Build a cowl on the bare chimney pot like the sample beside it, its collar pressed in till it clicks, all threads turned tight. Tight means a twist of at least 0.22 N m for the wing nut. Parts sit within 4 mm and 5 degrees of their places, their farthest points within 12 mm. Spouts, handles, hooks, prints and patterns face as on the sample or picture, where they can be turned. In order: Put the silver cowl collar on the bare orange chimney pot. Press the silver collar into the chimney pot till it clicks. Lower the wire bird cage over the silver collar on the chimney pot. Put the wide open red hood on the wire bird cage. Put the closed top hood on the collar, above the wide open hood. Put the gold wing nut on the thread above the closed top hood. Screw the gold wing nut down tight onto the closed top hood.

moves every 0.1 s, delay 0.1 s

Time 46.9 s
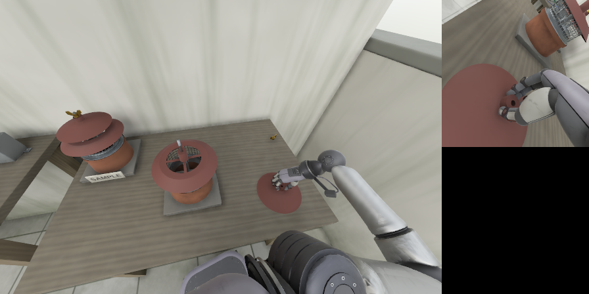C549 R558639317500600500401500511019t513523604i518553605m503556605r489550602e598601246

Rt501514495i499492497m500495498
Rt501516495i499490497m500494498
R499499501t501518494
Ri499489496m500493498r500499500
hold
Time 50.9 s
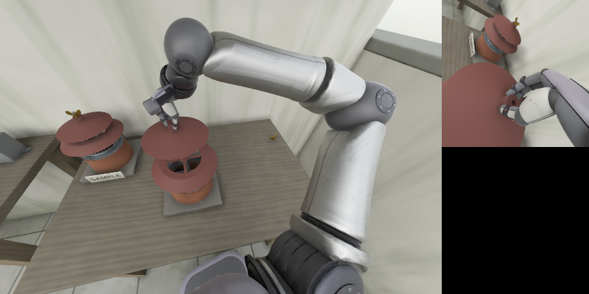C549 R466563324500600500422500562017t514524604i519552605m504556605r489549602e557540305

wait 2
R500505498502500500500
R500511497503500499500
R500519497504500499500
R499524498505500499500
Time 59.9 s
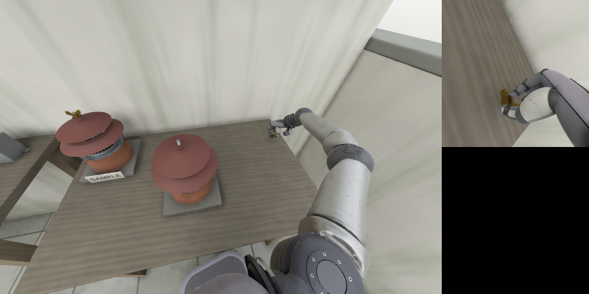C549 R564637391500600500436500577006t512526604i513552605m506537556r492534550e579577303

R453462469500478500500t501507498m500501498
R451461468500477500500t501509497i501493498r500501498
R451462468499477500500t501510497i501492498m500500498
R451462468499477500500t501511497i501490497m500500498
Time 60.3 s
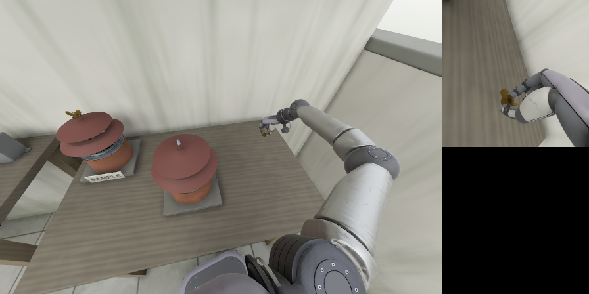C549 R547624381501600500418500558005t513527604i513552605m506538554r492535548e584573298

R450462468499477500500t501512496i502488496r500501499e501496499
R450462468500477501500t501513496i502486495
R450463467500477501500
R450463467500477501500
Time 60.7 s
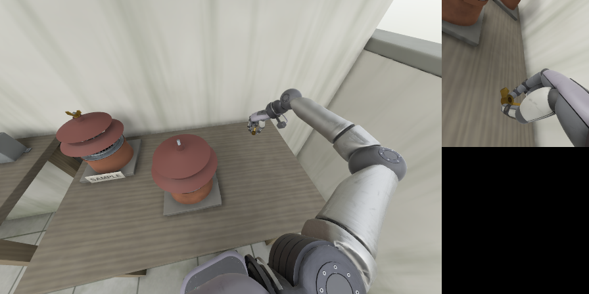C549 R531612370500600500406500534005t513528604i513552605m506538553r492536547e584572298

R450463467499476500500
R450463467499477500500t501509497i501491497
R450463467499477500500t501505499i501494499
R451463467500477500500m500500501
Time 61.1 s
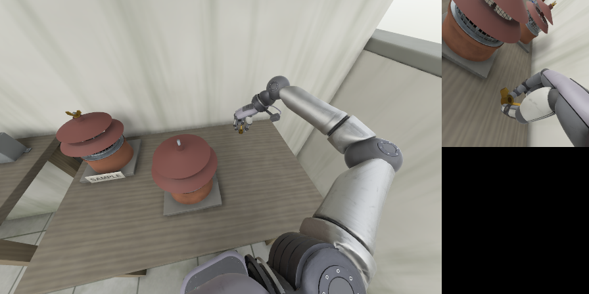C549 R514600359500600500400500507005t513527604i513552605m506538553r492536547e580567301

R451463467500477500500r500499501
R451463467500477500500i501494498
R451463467500480500500
R451463466500486500500e474482512
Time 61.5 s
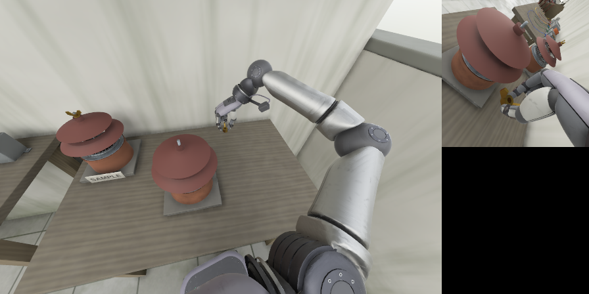C549 R497587348501600500402501480006t513526604i513552605m506538554r492535548e572560306

R451464465500492500500e475483510
R451466464
R451470464
R452476463
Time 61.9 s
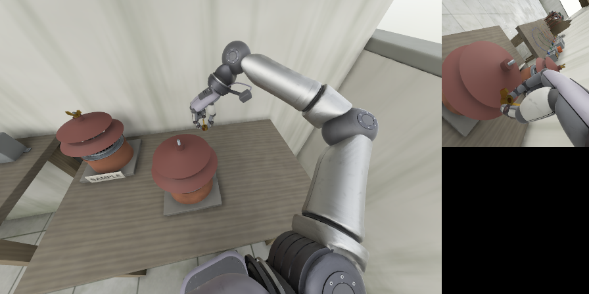C549 R481575336501600500404501473006t513526604i513552605m506538554r492535548e563553309

R457484465
R464492470
R475497479
R486499488
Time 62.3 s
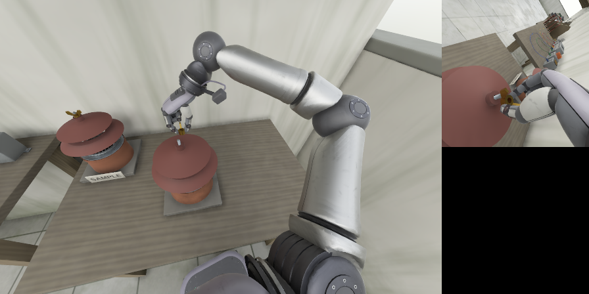C549 R468571326501600500404501473006t513526604i513552605m506538554r492535548e556548310

hold
hold
R499500499500500501500
hold
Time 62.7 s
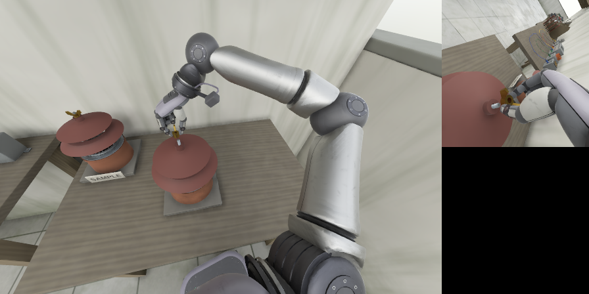C549 R467571324500600500404500473006t513526604i513552605m506538554r492535548e555547310

hold
R500505500
R499510501499500500500
R499516502
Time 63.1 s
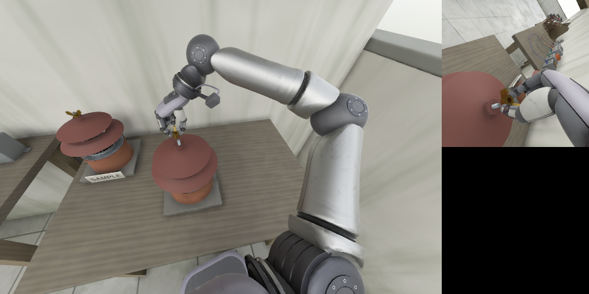C549 R467573325500600500404500473006t513526604i513552605m506538554r492535548e556548310

R499517501
R499516500
R499513499e503508502
R499508499
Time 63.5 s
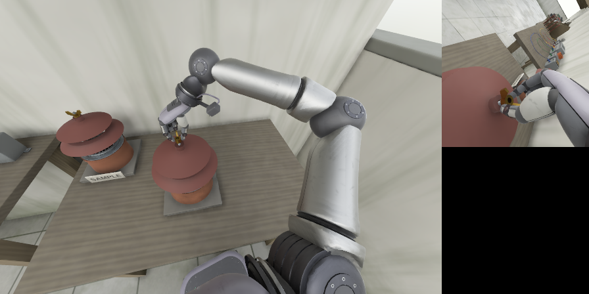C549 R467579325500600499404499473006t513526604i513552605m506538554r492535548e557550311

hold
hold
hold
R499500499500498500500t500503499i500498499
R499499499500497500500t501500500i501500500
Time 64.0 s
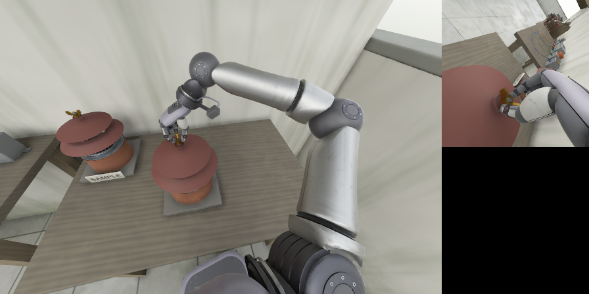C549 R467579325500600499404499473006t513526604i513551605m506538554r492535548e557551311

R500498500500495500500t500498500i500501500
R501497501501495500500t500497500i500503500
R502496502500495500500t500496500i500504500
R502495503500495500500t500492500i500508500m500500502r500499502
